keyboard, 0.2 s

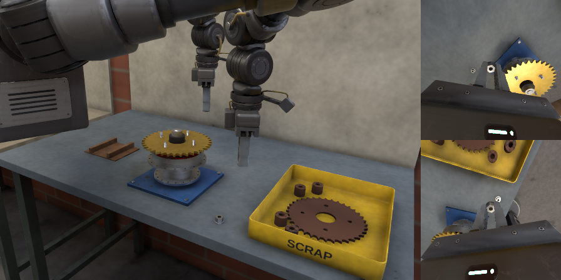R 83 315 700, 1 100 1, -1 1 -100, 16. L -3 283 1016, 1 100 1, -5 1 -100, 16. Base. Camera 471, 1 36 93, 100 -3 0

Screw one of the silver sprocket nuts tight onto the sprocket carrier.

R> d2 r20 s7 q5 x16 L> a40 r2 s39 e3 x16
